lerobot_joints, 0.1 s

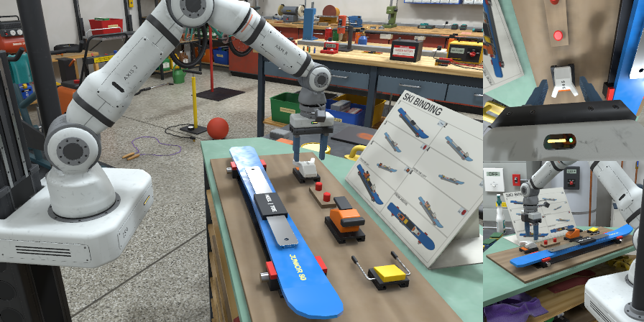R joints -25 39 87 0 54 100, 606 258 968, 1 0 -100, -97 -26 -1, 64. Torso joints 516. Camera 528 -809 1411, -10 91 -40, 99 11 0
{"j1.pos": -25.3, "j2.pos": 38.5, "j3.pos": 86.9, "j4.pos": 0.1, "j5.pos": 54.2, "j6.pos": 100.0, "grip.pos": 58, "t1.pos": 515.7}

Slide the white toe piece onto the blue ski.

{"j1.pos": -25.3, "j2.pos": 39.4, "j3.pos": 87.1, "j4.pos": 0.1, "j5.pos": 53.1, "j6.pos": 99.6, "grip.pos": 58, "t1.pos": 515.6}
